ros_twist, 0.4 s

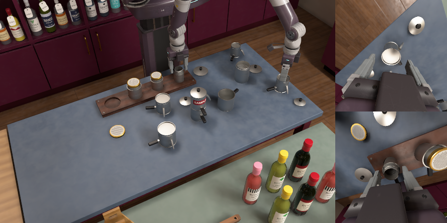R 294 -93 911, 0 1 -100, -17 -98 -1, 62. L 579 324 924, 1 0 -100, 65 -76 1, 87. Base. Camera 1462 -651 1972, -64 26 -73, 43 90 -5

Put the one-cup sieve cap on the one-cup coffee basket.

right_twist: {linear: {x: 0.038, y: 0.016, z: 0.064}, angular: {x: 0.00, y: 0.00, z: -0.04}}
right_gripper: {position: 0.062}
left_twist: {linear: {x: 0.000, y: 0.000, z: 0.000}, angular: {x: 0.00, y: 0.00, z: 0.00}}
left_gripper: {position: 0.087}
cmd_vel: {linear: {x: 0.000, y: 0.000}, angular: {z: 0.000}}
